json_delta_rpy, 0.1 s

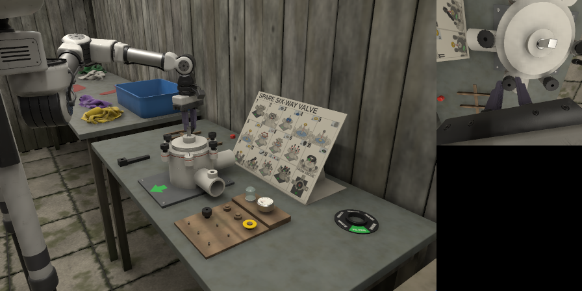R 710 59 936, 0 0 -100, -99 -16 0, 26. Base. Camera 50 -892 1310, 60 72 -37, 76 -65 -3

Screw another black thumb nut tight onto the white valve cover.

{"arm": {"position": {"x": 0.3, "y": -0.7, "z": -1.2}, "rotation": {"roll": 0.1, "pitch": -0.1, "yaw": 4.1}, "grip": 0.15}}
